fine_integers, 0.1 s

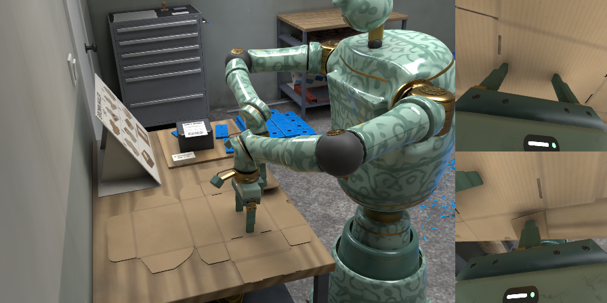R 405 -20 29, -1 22 -98, 0 -98 -22, 0. L 501 112 15, 7 0 -100, 0 -100 0, 90. Base. Camera 758 1082 736, -20 -87 -46, -97 25 -6
40511,-2041,2902,-29199,-86,151,0,50150,11218,1534,31387,-52,1165,9016,0,0,0

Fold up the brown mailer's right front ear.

40526,-1272,1570,-29585,-93,76,0,50128,11296,492,31337,-40,1115,9000,8,-7,-1
